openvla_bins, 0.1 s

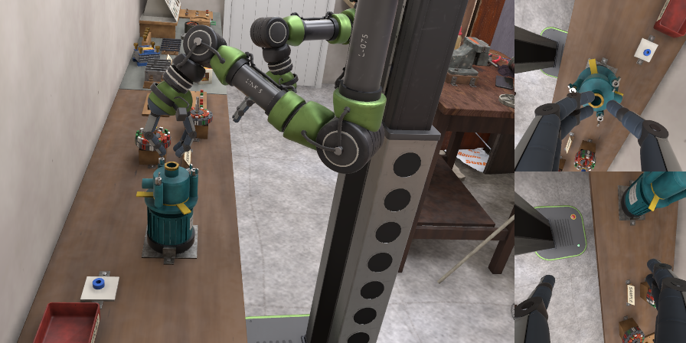R 16 -124 1332, -35 87 34, -93 -27 -26, 126, tips 0 -75 146, 12 74 147, -12 74 147. L -189 -50 1106, -9 86 50, -94 10 -34, 17, tips 0 18 145, 12 -16 146, -12 -16 146. Base. Camera 1607, 9 -86 -51

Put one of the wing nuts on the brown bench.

128 128 128 128 128 128 255 128 128 128 128 128 128 128 128 128 123 135 126 127 139 134 34 128 128 128 128 128 128 128 128 128 128 128 128
